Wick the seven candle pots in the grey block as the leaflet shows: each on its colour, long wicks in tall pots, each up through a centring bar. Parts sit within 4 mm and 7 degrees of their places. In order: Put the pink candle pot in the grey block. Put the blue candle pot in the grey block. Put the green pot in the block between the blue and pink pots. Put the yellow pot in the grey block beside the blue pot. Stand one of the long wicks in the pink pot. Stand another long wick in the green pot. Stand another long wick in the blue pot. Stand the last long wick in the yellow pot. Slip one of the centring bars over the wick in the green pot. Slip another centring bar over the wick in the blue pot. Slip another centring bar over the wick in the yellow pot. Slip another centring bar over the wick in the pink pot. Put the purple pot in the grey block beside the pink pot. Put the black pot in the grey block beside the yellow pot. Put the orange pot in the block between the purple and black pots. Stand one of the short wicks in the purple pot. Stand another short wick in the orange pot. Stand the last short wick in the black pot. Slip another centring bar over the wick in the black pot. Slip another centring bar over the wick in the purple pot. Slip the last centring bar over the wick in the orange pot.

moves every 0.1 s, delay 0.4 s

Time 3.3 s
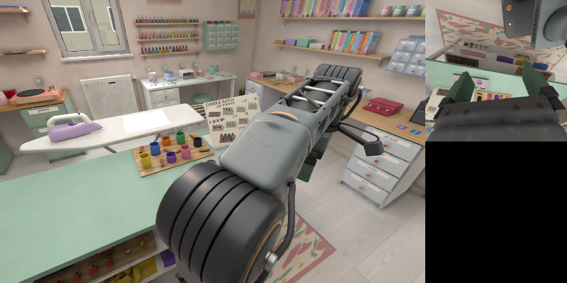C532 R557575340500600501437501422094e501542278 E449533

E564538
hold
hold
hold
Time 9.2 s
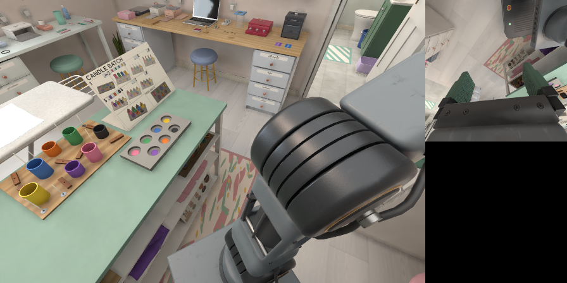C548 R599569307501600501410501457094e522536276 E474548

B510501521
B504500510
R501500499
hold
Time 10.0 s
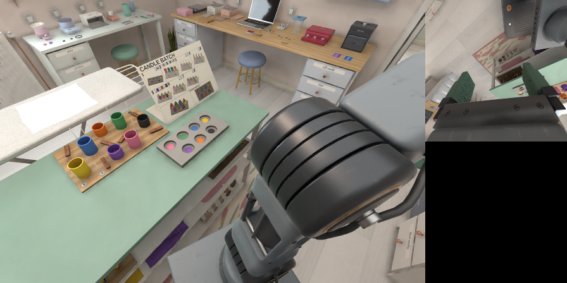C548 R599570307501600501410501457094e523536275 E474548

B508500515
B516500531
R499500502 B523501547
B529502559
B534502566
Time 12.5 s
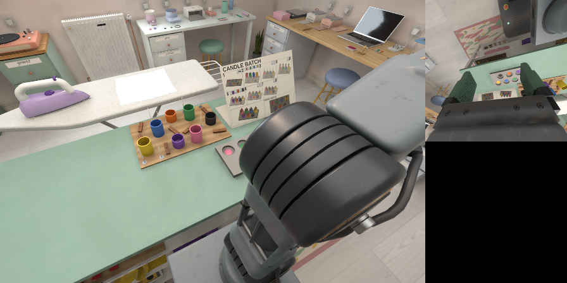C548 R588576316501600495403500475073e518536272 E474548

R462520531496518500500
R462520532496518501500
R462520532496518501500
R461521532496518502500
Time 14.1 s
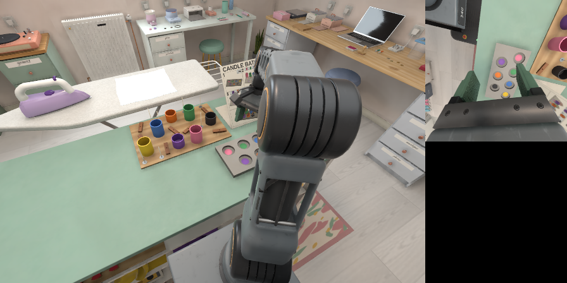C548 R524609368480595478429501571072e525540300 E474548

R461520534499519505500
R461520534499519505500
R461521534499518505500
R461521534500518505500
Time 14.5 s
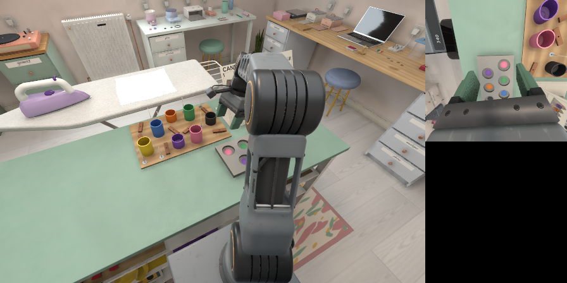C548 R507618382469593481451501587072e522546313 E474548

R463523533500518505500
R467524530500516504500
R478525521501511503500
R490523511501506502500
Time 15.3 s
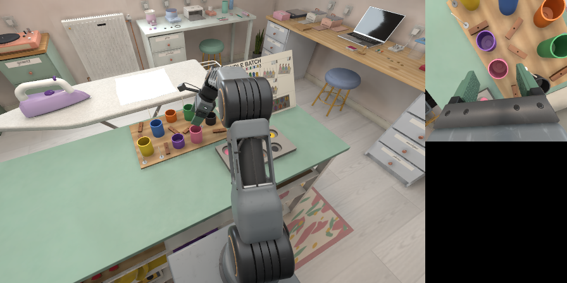C548 R479637407453588497494501600072e514561332 E474548

hold
hold
R499507498
R497513495
R497515495
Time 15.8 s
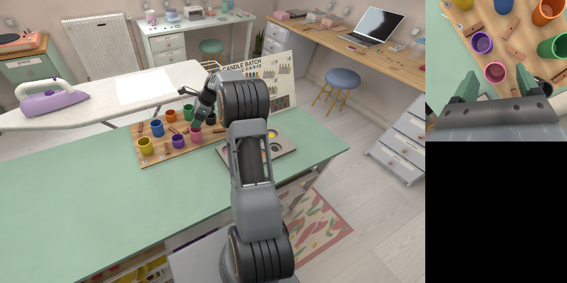C548 R478639407453588498496500600072e514562332 E474548

R498512496
R499508497
hold
hold
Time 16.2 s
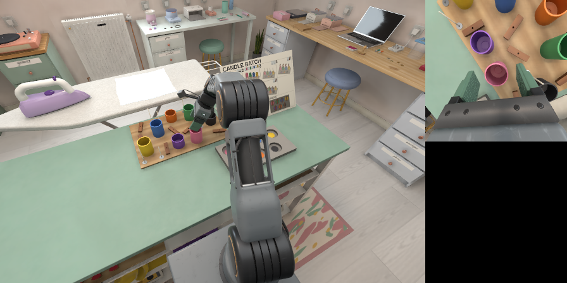C548 R478643406453588498496500600072e514562332 E474548

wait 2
R500510500
R500521500
R499526500
R500522500
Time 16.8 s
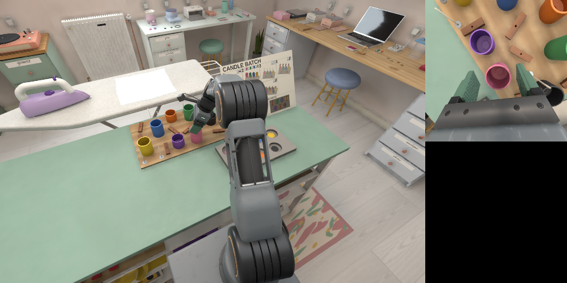C548 R477646405453588498496500600072e513563333 E474548

R500514500
hold
hold
R500499499500500499474
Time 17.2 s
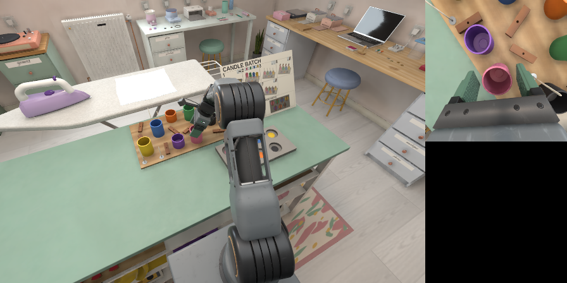C548 R477654405453588498496500600072e513566336 E474548

hold
R500500500
hold
hold
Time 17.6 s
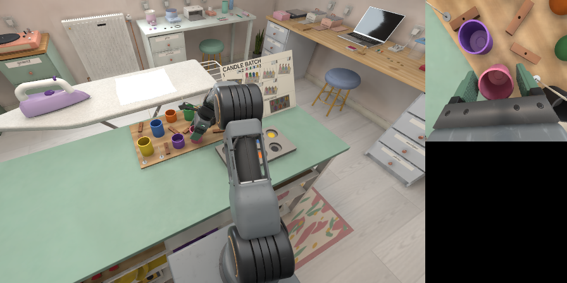C548 R477656405453588498496500600072e513567336 E474548

hold
hold
hold
hold
hold
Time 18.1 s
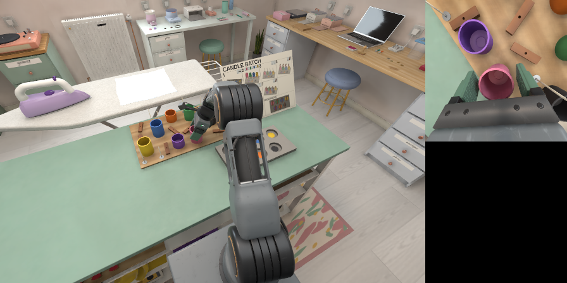C548 R477656405454589498496500600070e513567336 E474548

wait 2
R501488500
R504476499500501500500
R514472494501507500500
R525477489500514500500
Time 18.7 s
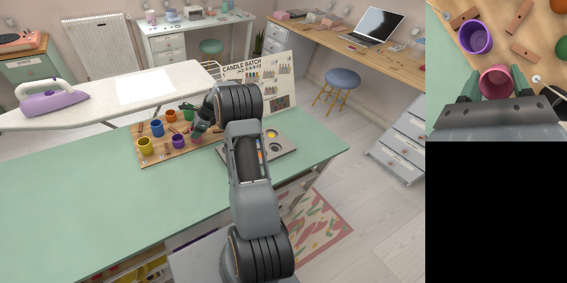C548 R477656405454589498496500600055e513567336 E474548

R533484486500517500500
R535490485500518500500
R535494485500518500500
R535494485500518500500
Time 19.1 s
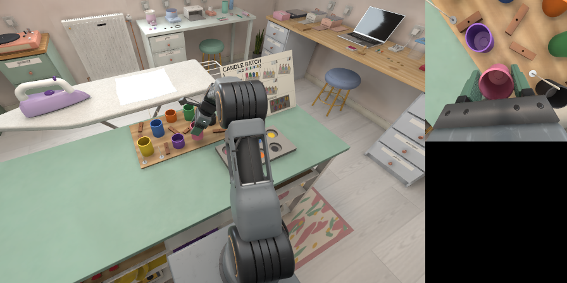C548 R481647404453589502503500600055e516559329 E474548

R535494485500518500500
R535495485500518499500
R535498485499518499500
R532502486499517500500
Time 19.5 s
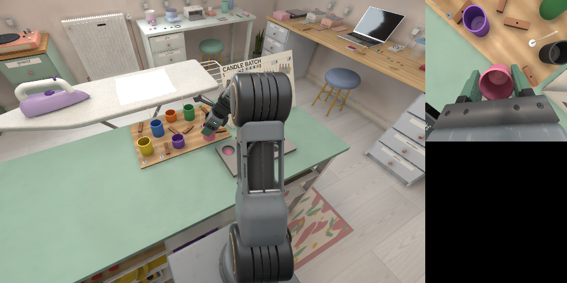C548 R496643397455588514529500596055e522550320 E474548

R522511491500511500500
R511517496500505499500
R504514499500502499500
hold
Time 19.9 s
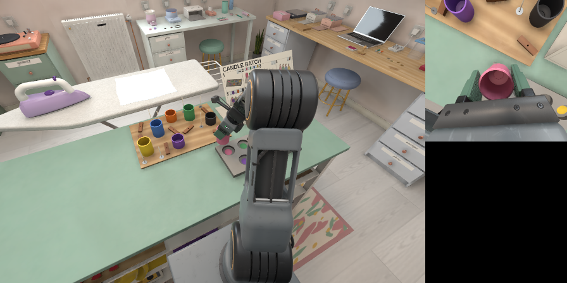C548 R513642390461588526557500582055e526545311 E474548

hold
hold
hold
hold
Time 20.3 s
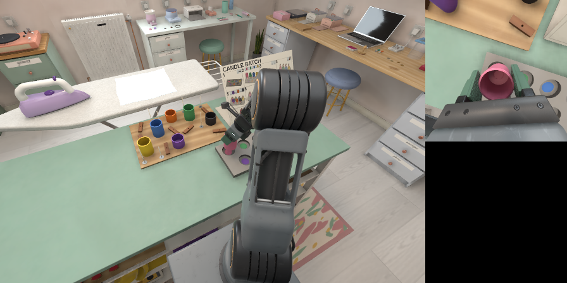C548 R516647389463588529561500579055e527546312 E474548

hold
R497503499
R495506498
R496506498
R499505499
R500508499
R500511500
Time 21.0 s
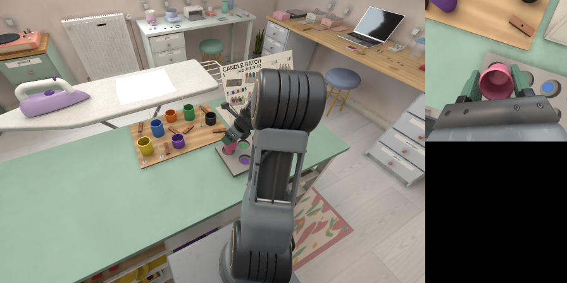C548 R515648389463588529561499580055e527546313 E474548

R500509500
R500507500
R500506500
R500506500
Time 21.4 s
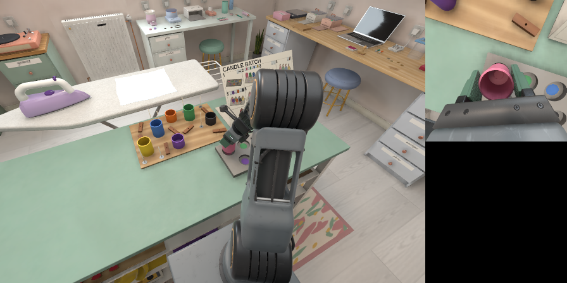C548 R514651388463588529561500580055e527548315 E474548

R500506500
R500506500
hold
R500501500
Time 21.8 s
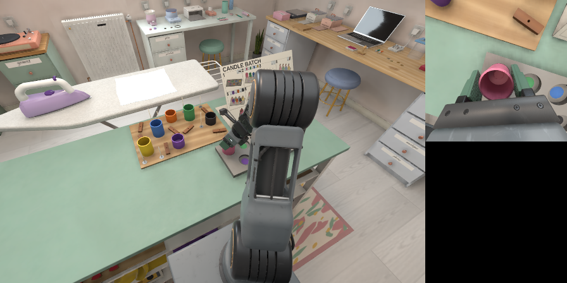C548 R514654388463588529561500580055e527549317 E474548

hold
hold
R500500500500500500510
hold
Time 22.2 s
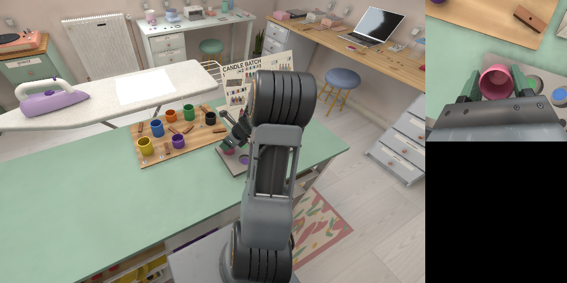C548 R514656389463588529561500580055e527549318 E474548

hold
hold
hold
R500500500
hold
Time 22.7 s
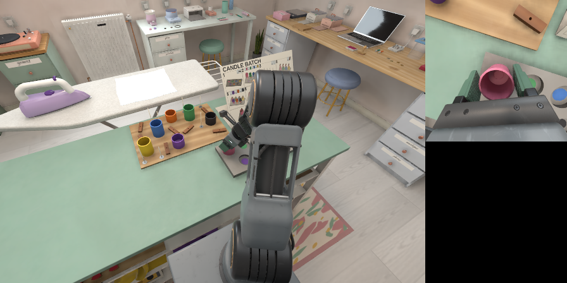C548 R514656388463588529561500580065e527549318 E474548

hold
R500489500
R499476500500500500507
R493463502
R484458506
R469466511
R457481516
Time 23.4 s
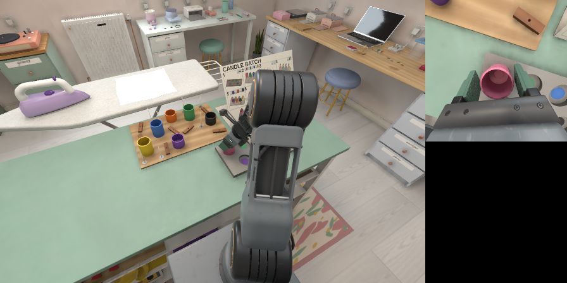C548 R514651388463588529561500579065e527547315 E474548

R450493518
R448499518
R447502518
R447503519
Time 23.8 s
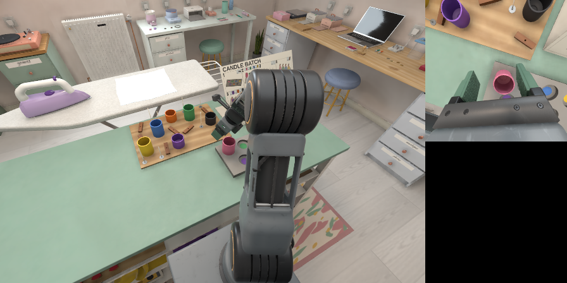C548 R502638393463588529561500580072e522544310 E474548

R447502519
R447502518
R447502518
R448503518
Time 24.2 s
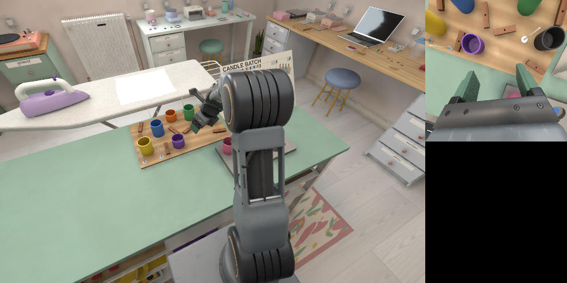C548 R477638401463589528561500580072e514549316 E474548

R448503519
R447503519
R448504518
R452508517
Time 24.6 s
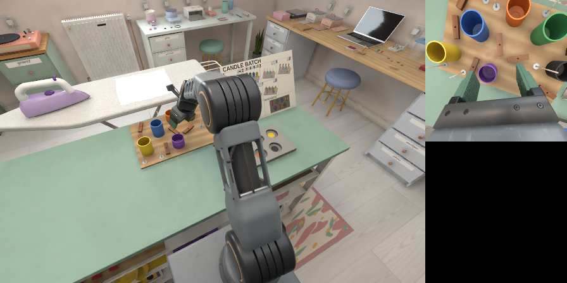C548 R457638408463589528561500580072e503557324 E474548

R467515512
R484520506
R495514502
hold
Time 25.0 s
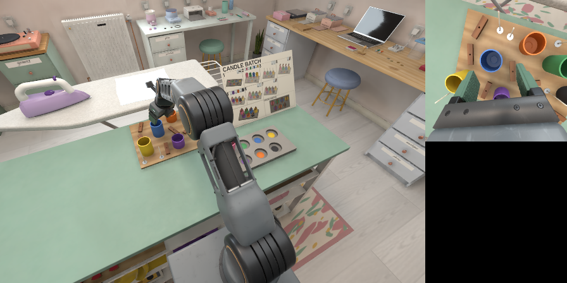C548 R435640416463589528561500580072e492570332 E474548

hold
hold
hold
R501510500
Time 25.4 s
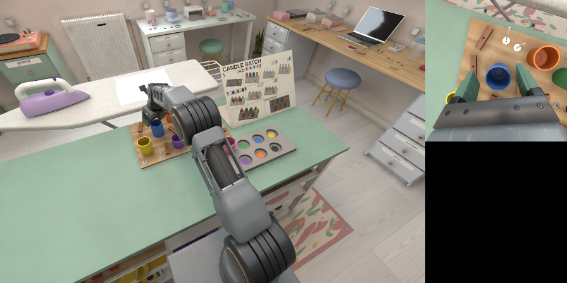C548 R430645417463588528561500580072e489575334 E474548

R501521500
R501526500
R500522500
R500513499
R500504500
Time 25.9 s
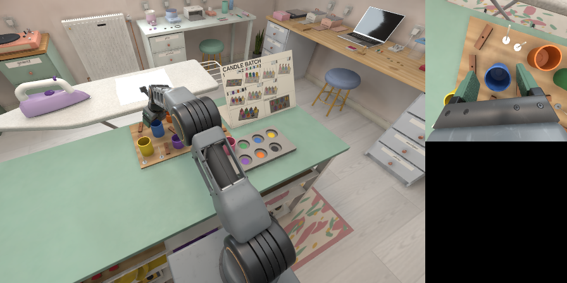C548 R431650417463588528561500580072e489577335 E474548

hold
R501500500500500500474
hold
R500500500
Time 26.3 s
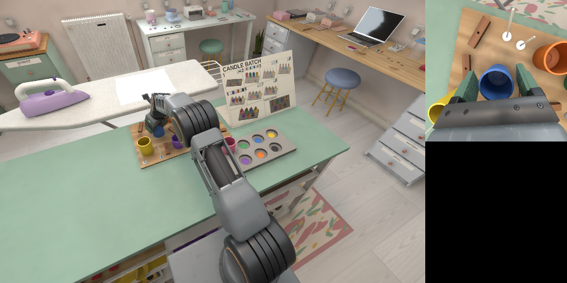C548 R431656417463588528561500580072e488579336 E474548

hold
hold
hold
hold
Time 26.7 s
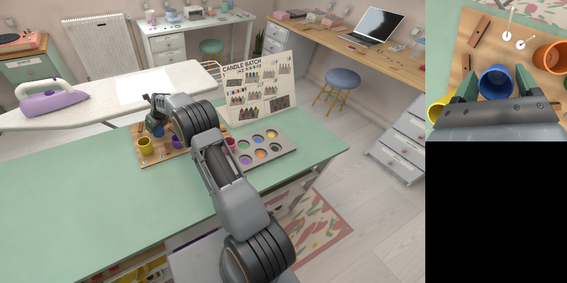C548 R431656417463588528561500580061e488579336 E474548

hold
R500488500
R503475500
R513465499500501500500
R526465498500502500500
R539475497500502500500
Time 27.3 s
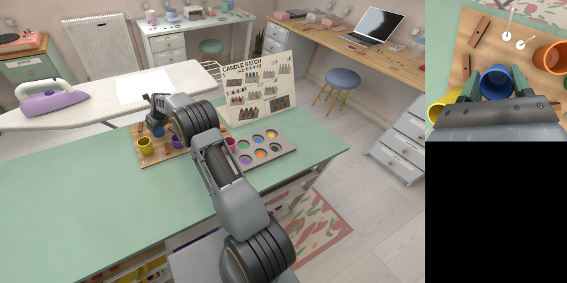C548 R431656417463588528561500580055e489578335 E474548

R549488496500503500500
R552498496500504500500
R553500495499503500500
R553501495499503499500
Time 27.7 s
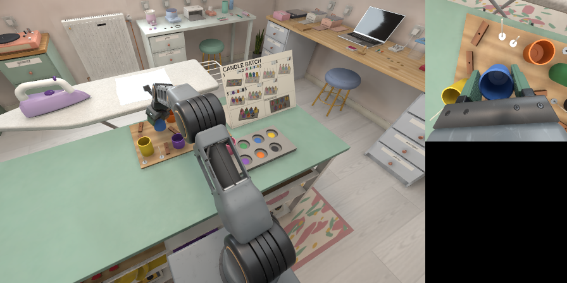C548 R438642417463588529562500578055e495568331 E474548

R553502496500503499500
R552502495500504500500
R553501495500504500500
R554501496500503500500
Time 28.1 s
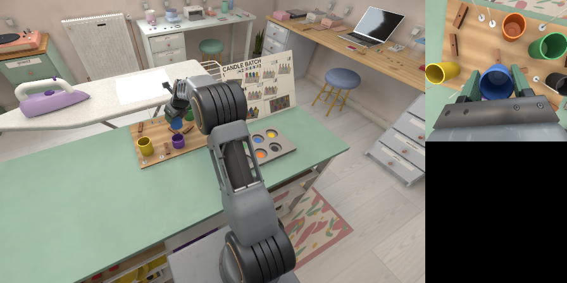C548 R461641415464588531566500575055e506559327 E474548

R553502496499503500500
R553502495499504499500
R553501495500504499500
R552501496500503500500
